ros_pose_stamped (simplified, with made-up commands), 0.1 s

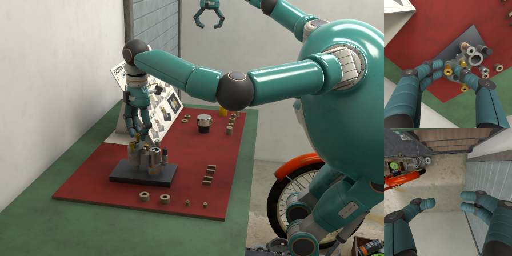R 540 -526 297, 1 0 -100, 100 1 1, 42, tips 0 -30 129, 12 29 130, -12 29 130. L 608 339 131, 0 0 -100, -75 66 0, 20, tips 0 19 146, 12 -17 146, -12 -18 147. Base. Camera 262 1387 610, 16 -91 -39, -98 -19 2
right_pose: {position: {x: 0.5400, y: -0.5260, z: 0.2975}, orientation: {x: 0.704, y: 0.710, z: 0.002, w: 0.004}}
right_gripper: {position: 0.0424}
right_thumb: {thumb_x: 0.0000, thumb_y: -0.0304, thumb_z: 0.1290}
right_index: {index_x: 0.0115, index_y: 0.0290, index_z: 0.1303}
right_middle: {middle_x: -0.0115, middle_y: 0.0294, middle_z: 0.1304}
left_pose: {position: {x: 0.6079, y: 0.3391, z: 0.1308}, orientation: {x: 0.410, y: -0.912, z: 0.001, w: 0.001}}
left_gripper: {position: 0.0201}
left_thumb: {thumb_x: 0.0000, thumb_y: 0.0195, thumb_z: 0.1458}
left_index: {index_x: 0.0115, index_y: -0.0174, index_z: 0.1463}
left_middle: {middle_x: -0.0115, middle_y: -0.0181, middle_z: 0.1469}
base: {forward: 0.0000, left: 0.0000, turn_left: 0.000}

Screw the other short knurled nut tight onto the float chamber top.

right_pose: {position: {x: 0.5399, y: -0.5260, z: 0.2974}, orientation: {x: 0.704, y: 0.710, z: 0.002, w: 0.003}}
right_gripper: {position: 0.0420}
right_thumb: {thumb_x: 0.0000, thumb_y: -0.0300, thumb_z: 0.1290}
right_index: {index_x: 0.0115, index_y: 0.0289, index_z: 0.1304}
right_middle: {middle_x: -0.0115, middle_y: 0.0291, middle_z: 0.1303}
left_pose: {position: {x: 0.6075, y: 0.3398, z: 0.1306}, orientation: {x: 0.410, y: -0.912, z: 0.001, w: 0.001}}
left_gripper: {position: 0.0182}
left_thumb: {thumb_x: 0.0000, thumb_y: 0.0163, thumb_z: 0.1457}
left_index: {index_x: 0.0115, index_y: -0.0154, index_z: 0.1469}
left_middle: {middle_x: -0.0115, middle_y: -0.0150, middle_z: 0.1469}
base: {forward: 0.0000, left: 0.0001, turn_left: 0.000}
